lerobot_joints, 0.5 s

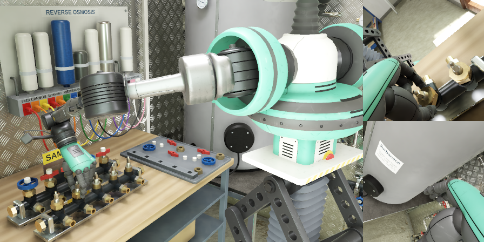R joints 66 118 -15 137 106 -94 58, 265 -355 486, -1 0 -100, 88 -48 -1, 96, tips 15 -12 123, 21 106 124, 4 106 125, -13 107 122, -28 104 102. L joints 75 64 -97 65 102 -102 -167, 365 487 84, 0 -1 -100, 97 24 0, 15, tips 16 -26 125, 16 -67 125, 7 -45 63, -10 -43 56, -22 -42 51. Torso joints 335. Base. Camera -505 753 597, 77 -56 -32, -58 -81 1
{"right_j1.pos": 66.0, "right_j2.pos": 118.0, "right_j3.pos": -15.3, "right_j4.pos": 137.0, "right_j5.pos": 105.8, "right_j6.pos": -93.9, "right_j7.pos": 58.1, "right_grip.pos": 100, "right_thumb_x.pos": 15.0, "right_thumb_y.pos": -12.0, "right_thumb_z.pos": 123.1, "right_index_x.pos": 21.1, "right_index_y.pos": 105.7, "right_index_z.pos": 124.2, "right_middle_x.pos": 4.0, "right_middle_y.pos": 106.3, "right_middle_z.pos": 125.3, "right_ring_x.pos": -12.5, "right_ring_y.pos": 106.7, "right_ring_z.pos": 121.6, "right_little_x.pos": -28.2, "right_little_y.pos": 104.4, "right_little_z.pos": 102.2, "left_j1.pos": 75.2, "left_j2.pos": 64.2, "left_j3.pos": -96.9, "left_j4.pos": 64.5, "left_j5.pos": 102.1, "left_j6.pos": -102.5, "left_j7.pos": -166.7, "left_grip.pos": 16, "left_thumb_x.pos": 16.1, "left_thumb_y.pos": -25.7, "left_thumb_z.pos": 124.6, "left_index_x.pos": 15.8, "left_index_y.pos": -67.1, "left_index_z.pos": 125.2, "left_middle_x.pos": 6.7, "left_middle_y.pos": -45.2, "left_middle_z.pos": 62.6, "left_ring_x.pos": -10.1, "left_ring_y.pos": -42.9, "left_ring_z.pos": 55.7, "left_little_x.pos": -22.0, "left_little_y.pos": -41.8, "left_little_z.pos": 50.9, "t1.pos": 335.5, "forward.pos": 0.0, "left.pos": 0.0, "turn_left.pos": 0.0}

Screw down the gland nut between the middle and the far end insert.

{"right_j1.pos": 66.1, "right_j2.pos": 118.0, "right_j3.pos": -15.3, "right_j4.pos": 137.0, "right_j5.pos": 105.8, "right_j6.pos": -93.9, "right_j7.pos": 58.0, "right_grip.pos": 100, "right_thumb_x.pos": 14.9, "right_thumb_y.pos": -12.0, "right_thumb_z.pos": 123.1, "right_index_x.pos": 21.1, "right_index_y.pos": 105.6, "right_index_z.pos": 124.2, "right_middle_x.pos": 3.9, "right_middle_y.pos": 106.3, "right_middle_z.pos": 125.3, "right_ring_x.pos": -12.6, "right_ring_y.pos": 106.7, "right_ring_z.pos": 121.6, "right_little_x.pos": -28.2, "right_little_y.pos": 104.3, "right_little_z.pos": 102.2, "left_j1.pos": 75.1, "left_j2.pos": 64.3, "left_j3.pos": -96.9, "left_j4.pos": 64.7, "left_j5.pos": 101.9, "left_j6.pos": -102.4, "left_j7.pos": -166.6, "left_grip.pos": 31, "left_thumb_x.pos": 15.2, "left_thumb_y.pos": -15.7, "left_thumb_z.pos": 124.8, "left_index_x.pos": 15.6, "left_index_y.pos": -76.0, "left_index_z.pos": 125.3, "left_middle_x.pos": 6.7, "left_middle_y.pos": -44.2, "left_middle_z.pos": 68.6, "left_ring_x.pos": -10.1, "left_ring_y.pos": -40.9, "left_ring_z.pos": 61.7, "left_little_x.pos": -22.0, "left_little_y.pos": -41.8, "left_little_z.pos": 53.9, "t1.pos": 335.5, "forward.pos": 0.1, "left.pos": 0.0, "turn_left.pos": 0.0}
